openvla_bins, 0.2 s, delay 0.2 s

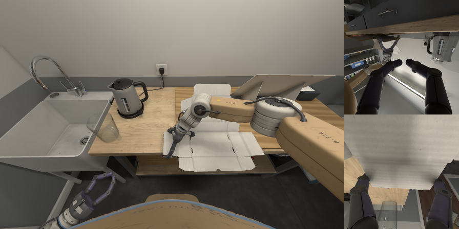R -21 155 618, -42 61 67, 1 74 -67, 126, tips 0 -76 145, 0 75 145. L -251 264 481, 63 -58 52, -78 -47 42, 7, tips 0 18 144, 0 -6 145. Base. Head 0 48. Camera 594, 0 -67 -75

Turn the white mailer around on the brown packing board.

128 128 128 128 128 128 241 128 128 128 128 128 128 128 128 128 128 128 128 0 128 135 132 128 119 135 128 128 128 128 128
